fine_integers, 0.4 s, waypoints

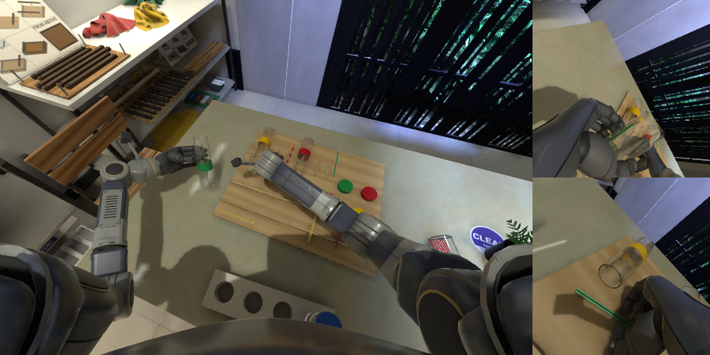R 549 -4 6, 0 0 -100, 99 -11 0, 7, tips 17 31 107, 18 63 108, 7 44 75, -10 40 66, -21 40 59. L 526 210 148, 5 -100 -2, -87 -5 50, 41, tips 15 -18 124, 21 -74 125, 4 -74 125, -13 -75 122, -27 -71 109. Base. Head 0 57. Camera 103 1 670, 54 0 -84, 0 -100 0
54935,-430,641,23352,20993,-27,723,1734,3123,10674,1795,6330,10817,651,4362,7454,-999,4015,6642,-2109,3955,5942,52594,20977,14754,14511,-7963,8481,4073,1514,-1832,12407,2087,-7392,12537,448,-7418,12546,-1252,-7485,12154,-2666,-7077,10864,0,0,0,-5,9993

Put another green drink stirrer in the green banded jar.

54938,-433,208,23349,20993,-21,769,1806,3090,10646,1784,6398,10784,650,4388,7397,-1002,4016,6636,-2120,3956,5923,52598,20967,14762,14513,-7961,8478,2571,1615,-5639,11034,2093,-5405,12029,497,-6230,12169,-1174,-7071,12070,-2766,-6877,10864,1,-2,1,-6,9969
